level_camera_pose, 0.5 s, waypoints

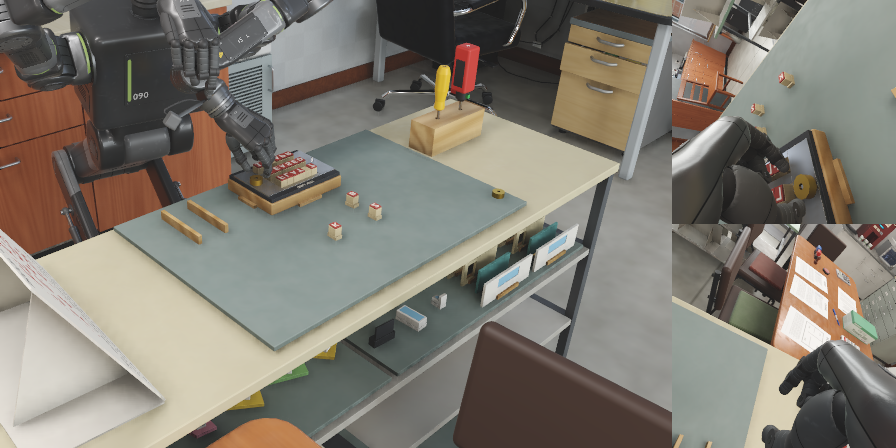R -196 471 1191, 0 100 0, 54 0 -84, 21, tips 15 22 124, 15 72 126, 6 43 74, -10 40 66, -22 39 60. L -125 711 1360, 17 94 29, -87 0 50, 18, tips 15 -24 125, 15 -70 125, 6 -43 74, -10 -41 66, -21 -40 59. Base. Camera 793, 2 52 85, 100 -4 0
R451618548500600500554500416021t500500500i500500500m500500500r500500500l500500500 L469678590517594529413500550018t500500500i500500500m500500500r500500500l500500500 B500500500

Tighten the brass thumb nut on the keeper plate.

R451618548500600500554500416022m500500499 L469682590501594534400500503018l499500499
